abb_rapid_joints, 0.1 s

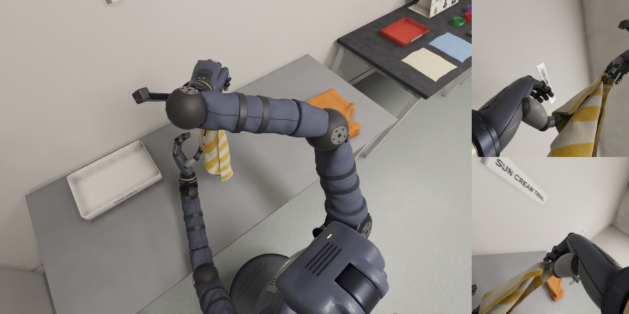R joints 147 5 -110 60 75 -116 81, 551 -151 1387, 26 -39 -88, 49 -73 47, 0, tips 12 39 125, 21 51 126, 1 52 127, -12 47 122, -28 49 109. L joints 41 -8 -30 64 0 40 105, 619 -105 1127, -6 -81 59, -77 -34 -54, 42, tips 15 -18 124, 21 -75 125, 4 -75 125, -12 -76 122, -28 -78 109. Torso joints 626. Base. Camera 177 139 1817, 36 -37 -86, -72 -69 0
T_ROB_R: MoveAbsJ [146.5,5.1,-109.5,60.4,74.6,-115.6,80.7], vmax, fine, tool0;
T_ROB_R: g_MoveTo 0.0;
T_ROB_R: Set_thumb [12.4,39.3,124.7];
T_ROB_R: Set_index [21.5,51.4,126.0];
T_ROB_R: Set_middle [0.9,51.8,127.0];
T_ROB_R: Set_ring [-12.5,46.9,121.8];
T_ROB_R: Set_little [-27.9,48.9,109.2];
T_ROB_L: MoveAbsJ [40.9,-8.5,-30.2,64.5,0.3,40.4,105.1], vmax, fine, tool0;
T_ROB_L: g_MoveTo 41.6;
T_ROB_L: Set_thumb [15.1,-18.4,124.1];
T_ROB_L: Set_index [21.2,-75.1,125.2];
T_ROB_L: Set_middle [4.0,-75.0,125.2];
T_ROB_L: Set_ring [-12.2,-76.3,121.9];
T_ROB_L: Set_little [-28.0,-77.6,109.2];
Set_torso [625.9];
Set_base [0.0,0.0,0.0];

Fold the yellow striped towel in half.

T_ROB_R: MoveAbsJ [146.5,5.1,-109.5,60.6,74.6,-115.7,80.9], vmax, fine, tool0;
T_ROB_R: Set_thumb [20.7,79.7,102.0];
T_ROB_R: Set_index [18.1,26.3,113.3];
T_ROB_R: Set_middle [5.4,37.2,118.8];
T_ROB_R: Set_ring [-12.4,47.6,121.8];
T_ROB_R: Set_little [-27.7,49.7,109.2];
T_ROB_L: MoveAbsJ [41.9,-7.8,-32.0,65.4,3.7,38.9,103.1], vmax, fine, tool0;
T_ROB_L: g_MoveTo 41.9;
T_ROB_L: Set_thumb [15.4,-18.2,124.0];
T_ROB_L: Set_index [21.2,-74.4,125.4];
T_ROB_L: Set_middle [4.0,-75.2,125.2];
T_ROB_L: Set_ring [-12.2,-76.1,121.9];
T_ROB_L: Set_little [-27.9,-77.5,109.2];
